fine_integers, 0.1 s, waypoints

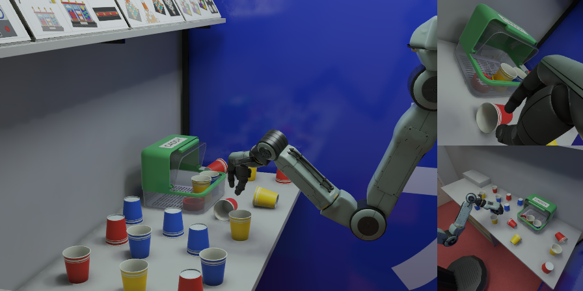R 640 29 149, 25 -15 -95, 77 -56 30, 9, tips 20 36 148, 21 77 150, 8 52 90, -13 48 79. Base. Camera -158 1530 742, 48 -84 -26, -87 -50 1
63991,2873,14907,25607,13072,2302,942,1956,3576,14824,2109,7661,15023,754,5195,8976,-1332,4823,7948,0,0,0

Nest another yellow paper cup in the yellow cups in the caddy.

56968,8062,12407,25523,13610,2174,879,1951,3572,14825,2081,7578,15019,742,5206,9000,-1331,4822,7958,-2,0,0
